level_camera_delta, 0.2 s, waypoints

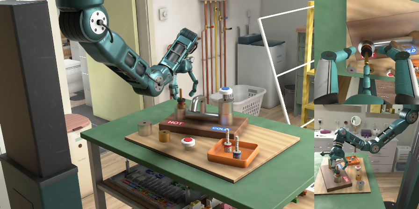R 66 481 1535, 0 100 0, 42 0 -91, 62, tips 0 -39 152, 34 20 153, -34 20 152. Base. Camera 631, -2 32 95, 100 6 0

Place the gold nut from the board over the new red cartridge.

R497469494500501500499t500499501i499500500m501500500 B500500500
